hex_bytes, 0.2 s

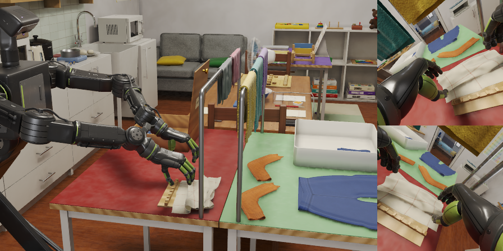R -32 649 1446, 25 96 12, 97 -25 -6, 46, tips 15 16 125, 21 77 126, 4 78 125, -13 78 122, -27 80 109. L -16 648 1615, 26 96 -14, -96 27 6, 46, tips 15 -16 124, 21 -78 126, 4 -77 126, -12 -78 122, -27 -80 109. Base. Camera 1527, 0 30 95, 100 1 0

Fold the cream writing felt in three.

7FC804809800800800838800800800800800800800800800800800800800800800800800800800800800849800800800800800800800800800800800800800800800800800800
